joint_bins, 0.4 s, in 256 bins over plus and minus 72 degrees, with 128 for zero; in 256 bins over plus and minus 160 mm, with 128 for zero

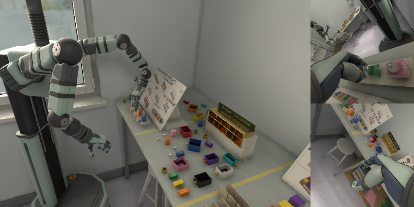R joints 120 9 -30 128 -58 18 -76, 383 -239 100, 0 -1 -100, 74 68 -1, 48, tips 13 9 105, 20 69 105, 6 70 105, -8 33 55. L joints 105 15 -28 77 -68 -40 -99, 429 290 81, 0 -1 -100, 39 92 -1, 10, tips 12 -29 104, 20 -53 105, 5 -49 104, -8 -37 47. Torso joints 812. Base. Camera 710 -904 708, -11 88 -46, 99 14 2

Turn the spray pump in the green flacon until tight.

128 128 128 128 128 128 128 153 128 128 128 128 128 128 128 128 128 128 128 128 128 128 128 128 128 128 129 38 126 136 130 129 120 130 128 125 128 128 128 128 128 128 128 128
